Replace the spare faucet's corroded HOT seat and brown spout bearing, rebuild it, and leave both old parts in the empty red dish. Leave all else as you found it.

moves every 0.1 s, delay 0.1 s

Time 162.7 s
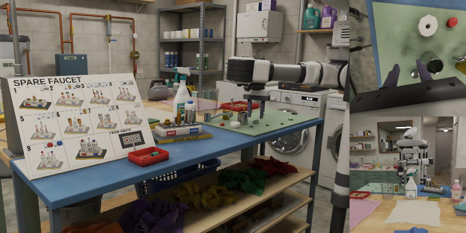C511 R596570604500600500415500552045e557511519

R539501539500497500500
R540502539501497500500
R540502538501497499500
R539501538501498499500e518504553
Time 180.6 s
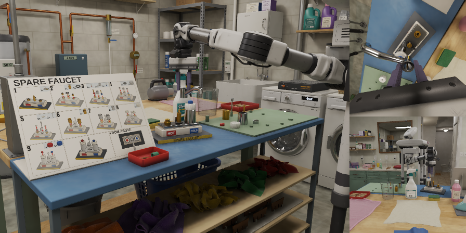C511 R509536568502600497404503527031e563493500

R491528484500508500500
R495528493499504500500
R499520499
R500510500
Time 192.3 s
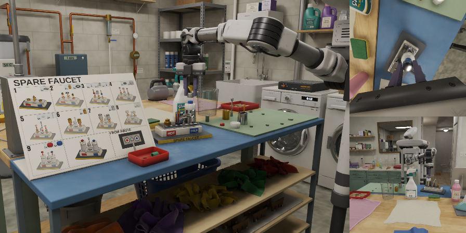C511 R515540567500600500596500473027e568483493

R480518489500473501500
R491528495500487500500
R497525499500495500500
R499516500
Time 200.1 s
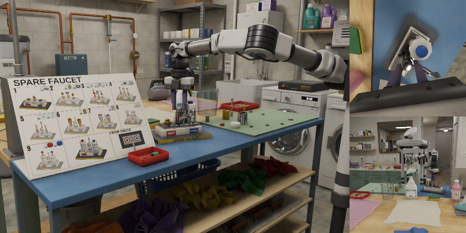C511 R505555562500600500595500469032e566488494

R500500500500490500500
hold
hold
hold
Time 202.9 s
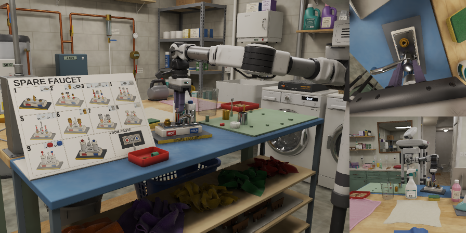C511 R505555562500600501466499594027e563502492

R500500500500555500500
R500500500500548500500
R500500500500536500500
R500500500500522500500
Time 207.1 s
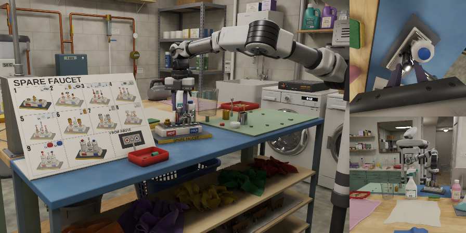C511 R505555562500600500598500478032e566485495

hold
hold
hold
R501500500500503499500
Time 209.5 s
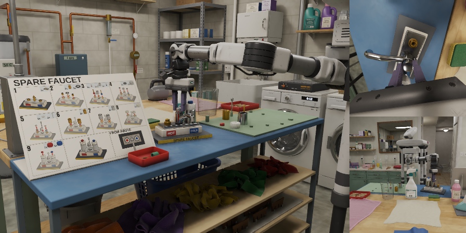C511 R505555562500600500424499565026e564499492

R500500500500555500500
R500500500500556500500
R500500500499556500500
R500500500500553500500
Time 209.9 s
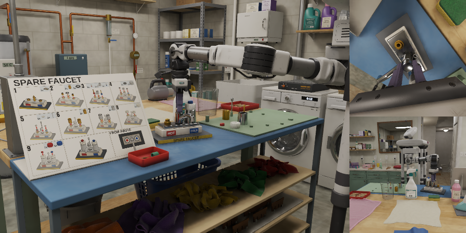C511 R505555562500600500497500600026e563502492

R500500500500542500500
R500500500500529500500
R500499500500516500500
hold
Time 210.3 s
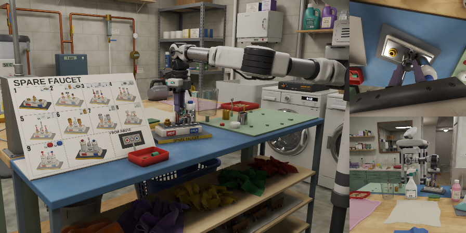C511 R505555562500600500550500586026e563503492

hold
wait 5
R500498500500500500510
R500498500500500500506
hold
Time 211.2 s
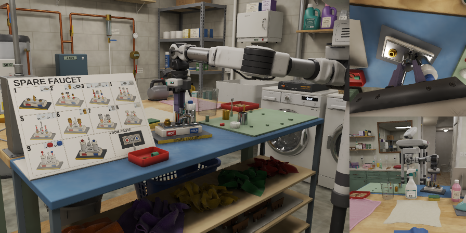C511 R505555562500600500552500585026e563503492

hold
R500500500500490500500
R500499500500473500500
R500496500500458500500
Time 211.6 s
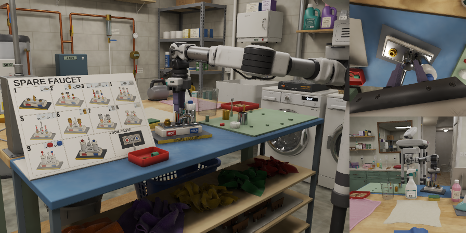C511 R505555562500600500547500588032e563503492

R500493500500448500500
R500491500500444500500
R500489500500443500500
R500489500500443500500
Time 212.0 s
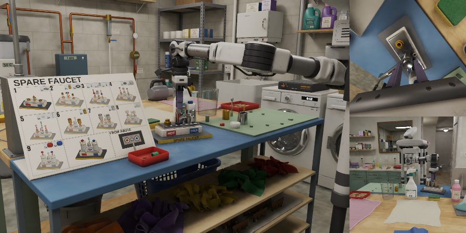C511 R505552562500600500476500597032e564499492

R501490500500443500500
R500493500500442500500
R500496500500442500500e501495501
R500499500500443500500
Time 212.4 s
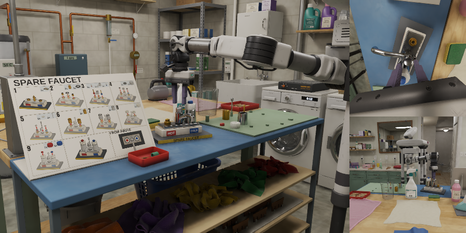C511 R505548562500600500411500545032e564495493

R500500500500443500500
R500499500500443500500
R500500500500442500500
R500501500500442500500
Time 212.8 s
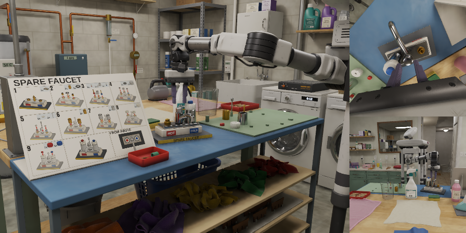C511 R505547562500600500408500461032e565492493

R500501500500443500500
R500503500499443500500
R500509500499443500500
R500514500500443501500
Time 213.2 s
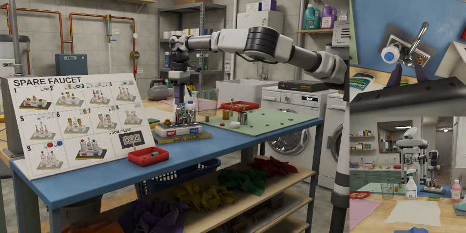C511 R505548562500600500470500405032e566489494

R500516500500442501500
R500513500500449500500
R500508500500463500500
R500503500500477500468
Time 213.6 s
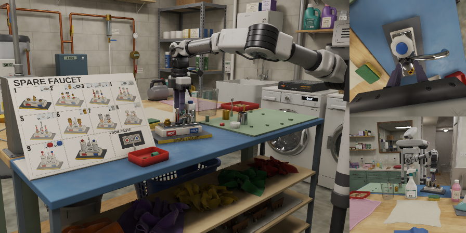C511 R505554562500600500550500414032e566488494

R501500500500490500500
hold
R500500500
hold
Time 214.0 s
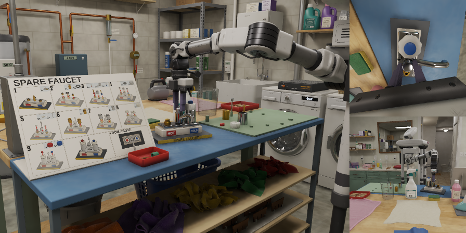C511 R505555562500600500567500426027e566487494

hold
R500500499500509500500
R500500499500525500500
R500500500500539500500
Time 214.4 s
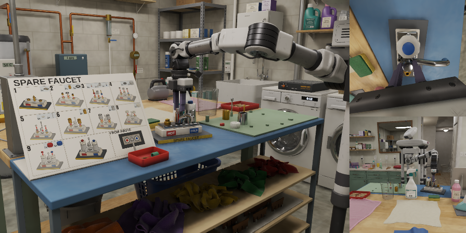C511 R505555562500600500559500419026e566487494

R500500500500548500500
R500500500500552500500
R500500500500553500500
R500500500500553500500
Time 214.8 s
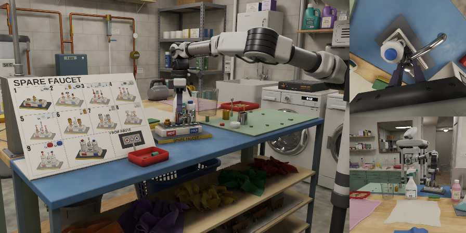C511 R505555562500600500491500400026e565490493

R500500500500553500500
R500500500500554499500
R500500500500554499500
R500500501500553500500
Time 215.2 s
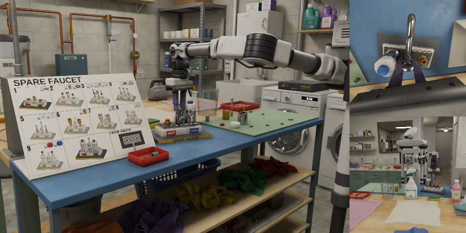C511 R505555562500600500422500438026e565494493

R500500501500553500500
R500500501501553499500
R500500501501553499500
R500500501500550500500
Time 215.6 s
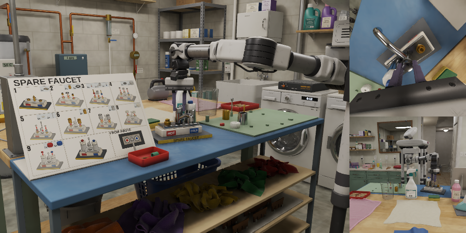C511 R505555562500600500401500513026e564497492

R501500501500544500500
R501500501500538499500
R501500501500535499500
R501500501500533499500
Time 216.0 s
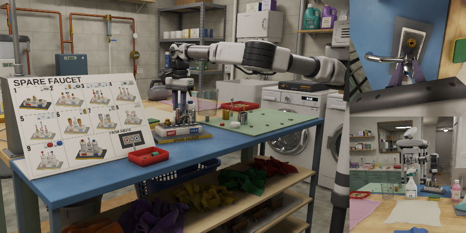C511 R505555562499600500427500569026e564499492

R501500500500530499500
R501500500500522500500
R500500500500511500500
hold
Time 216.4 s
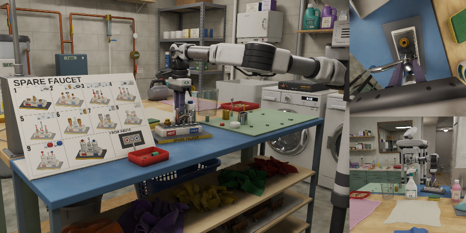C511 R505555562500600500457500590027e564500492

hold
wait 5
R500501500500509500500
R500501500500518500500
R500501500500521500500
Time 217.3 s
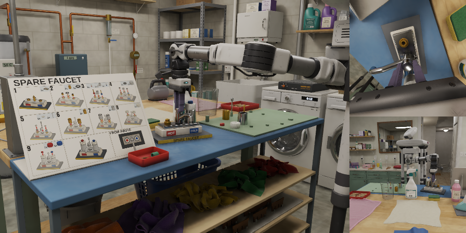C511 R505555562500600500462500592027e564500492

R500500500500519500500
R500500500500512500500
hold
hold
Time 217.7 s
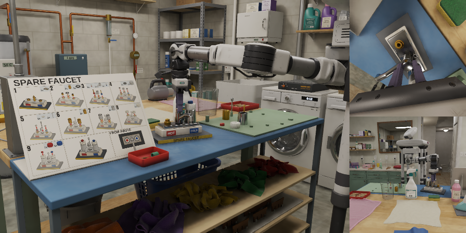C511 R505555562500600500486500599026e564501492

R499500500500501500510
R499500500500501500507
hold
hold
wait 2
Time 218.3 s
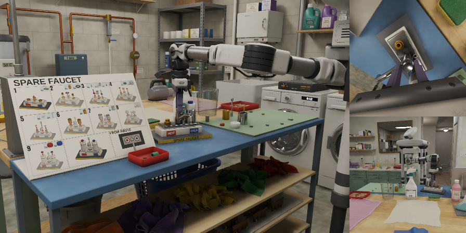C511 R505555562500600500487500599033e563501492

R501499500
R501493500
R501485500500500500497
R503475503
R507469509500499500500
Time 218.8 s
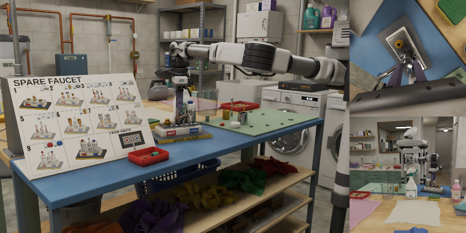C511 R505552562500600500487500599030e564499492

R516477522500498500500
R526490534499497500500
R531499541500496500500
R532503542500496500500
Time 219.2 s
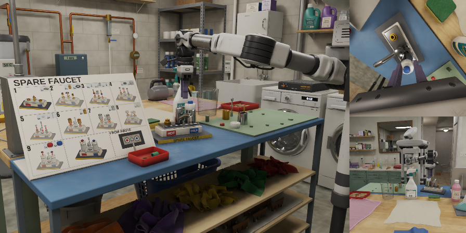C511 R512543571500600500484500599030e563494496

R532504542500496500500
R532504542500496500500
R532504542500496500500
R532504542500496499500
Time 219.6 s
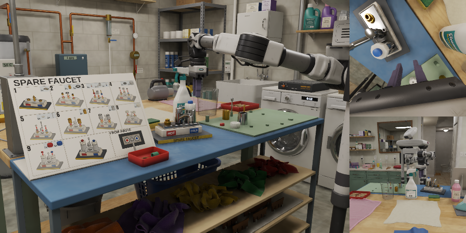C511 R526544589499600500478500598030e561493506

R532504542500496499500
R532504542501496500500
R533504542501497500500
R532504542500497500500
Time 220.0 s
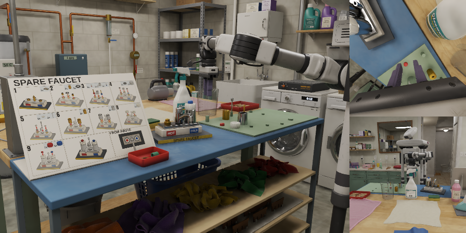C511 R540546608500600500472500596030e560493519

R532504543500496500500
R532504543501496500500
R532504542501496500500
R532504541500496500500
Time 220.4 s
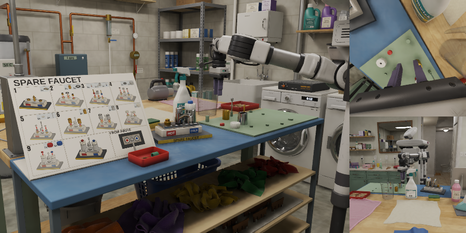C511 R555548627500600500467500594030e561493536

R532504542500496500500
R532504542500496500500
R529506539501497500500
R525507533501497500500
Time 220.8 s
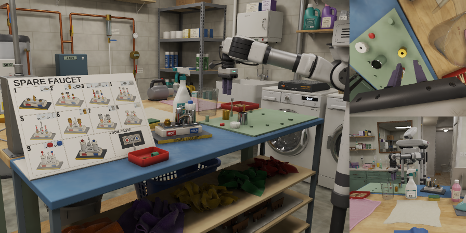C511 R569549645500600499461501592030e565494554

R517508522
R509509511
hold
R500502501
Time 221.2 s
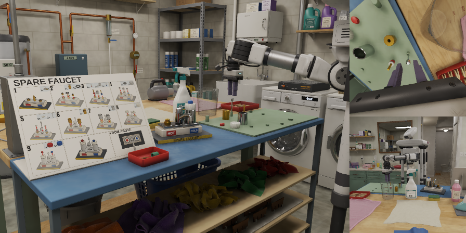C511 R577553655500600500458500591030e569496564

hold
R500500500
R500501499
R500506500
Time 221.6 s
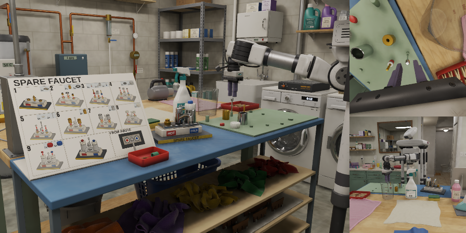C511 R577554655500600500458500591030e569496565

R500512500
R500516500
R500515500
R500509500
